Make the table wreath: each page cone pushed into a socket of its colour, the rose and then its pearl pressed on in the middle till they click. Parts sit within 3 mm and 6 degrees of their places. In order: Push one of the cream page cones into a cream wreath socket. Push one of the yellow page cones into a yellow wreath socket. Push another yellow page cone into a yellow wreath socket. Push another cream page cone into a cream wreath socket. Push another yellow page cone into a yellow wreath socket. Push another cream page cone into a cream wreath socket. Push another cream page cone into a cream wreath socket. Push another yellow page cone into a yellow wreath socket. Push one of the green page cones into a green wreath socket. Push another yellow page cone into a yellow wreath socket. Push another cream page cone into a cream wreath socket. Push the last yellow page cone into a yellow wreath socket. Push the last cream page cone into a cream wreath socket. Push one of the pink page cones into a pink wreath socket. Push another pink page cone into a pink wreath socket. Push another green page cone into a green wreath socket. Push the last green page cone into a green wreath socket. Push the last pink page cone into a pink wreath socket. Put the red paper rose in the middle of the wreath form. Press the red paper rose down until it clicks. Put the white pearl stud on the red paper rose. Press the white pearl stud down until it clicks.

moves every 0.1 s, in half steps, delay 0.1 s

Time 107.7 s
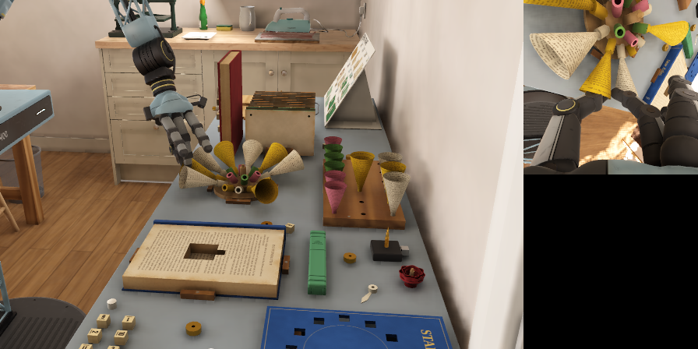C523 R454621556531583454534445424000t500486675i530604673m500510678r470609670e378463605

Rt500495500i500504498m500505500r500503498
Rt500492500i500513491m500508500r500508494
R492494500i500513492r500511491
R483482501t500497500i500516489m500504500r500510492
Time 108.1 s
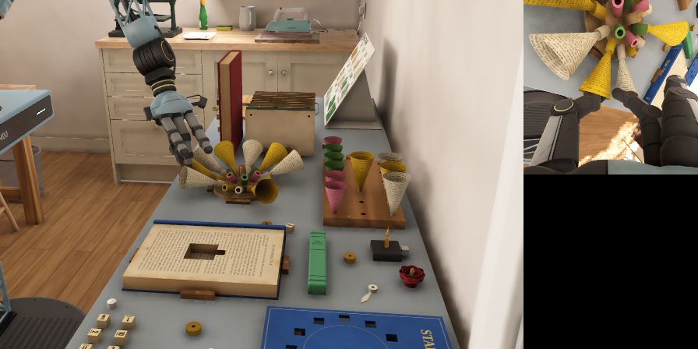C523 R454621556531583454534445424010t500481675i530605672m500515678r470613667e377463605

R474460503507508496500t500500501i500511492r500509492
R479442500517518493500t500501500r500509492
R508444494529532488500i500507494r500508493e464452418
R543454488536542486500t500501500i500506495r500508493e490472428
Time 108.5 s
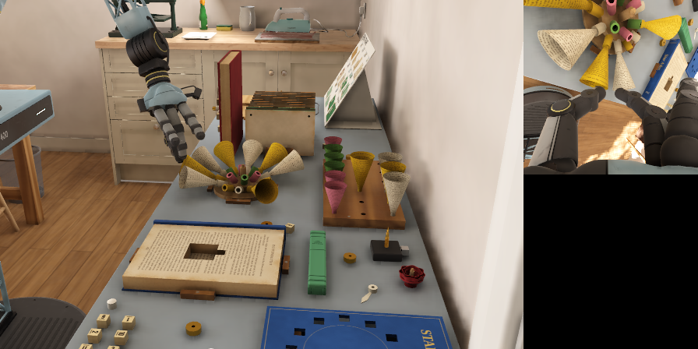C523 R450612557531585458526450417014t500480676i530618663m500517678r470618663e369454593

R566464488538548484500r500505496e508486440
R572472488538546486500i500505496r500503497e522494448
R571482486535544488500e533504458
R575492487532542491500e541510466
